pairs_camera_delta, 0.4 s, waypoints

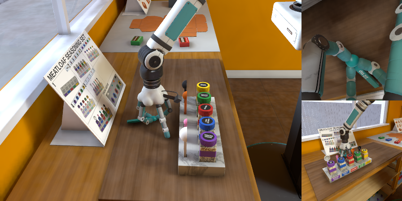R 12 73 1102, 5 85 53, -99 10 -7, 17, tips 0 -15 130, 104 -34 137, 12 13 130, -11 13 130, -105 -34 136. Base. Camera 660, -4 -85 -53

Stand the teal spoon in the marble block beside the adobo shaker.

position x=+6 y=-70 z=-49 rotation rx=+0.1 ry=+1.6 rz=+1.1 grip=-15 thumb thumb_x=+0 thumb_y=+10 thumb_z=-8 index index_x=-3 index_y=+1 index_z=+3 middle middle_x=-10 middle_y=-8 middle_z=-8 ring ring_x=+10 ring_y=-9 ring_z=-9 little little_x=+8 little_y=+3 little_z=+6 | base forward=+0 left=+0 turn_left=+0.0
